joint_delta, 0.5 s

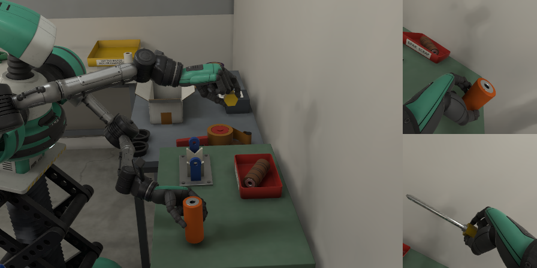R joints 140 39 -116 91 -115 38 -119, 676 -111 393, 57 13 -81, 79 18 59, 9, tips 14 35 122, 14 72 124, 6 45 62, -10 43 56, -22 41 51. L joints 55 -3 -72 78 -25 -66 152, 598 -194 77, 63 -69 -35, -73 -68 1, 43, tips 14 -16 124, 24 -74 125, 6 -75 126, -10 -40 61, -21 -39 56. Torso joints 238. Camera 791 -1064 819, -17 86 -48, 98 18 -1

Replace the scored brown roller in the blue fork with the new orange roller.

R501501501501500501501491t507539477i513443464m500500500r500500499l500500500 L650626533632802380217485t505463489i499519495m500520494r500500496l500500497
